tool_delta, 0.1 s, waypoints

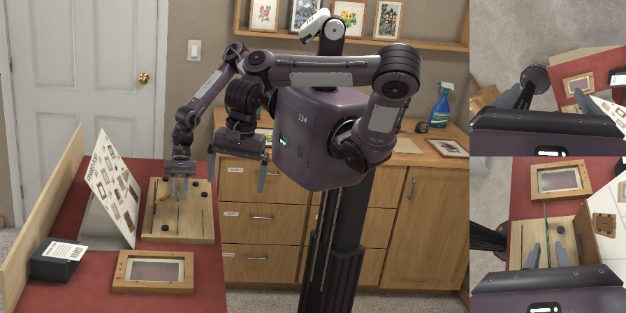R -116 896 1624, 4 82 -57, -100 0 -7, 30. L 51 551 1083, 0 100 0, -96 0 29, 110. Base. Camera 1020, 4 41 91, 100 -9 0

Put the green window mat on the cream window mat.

R500500503500500501470 L499499500500500500500 B500500500
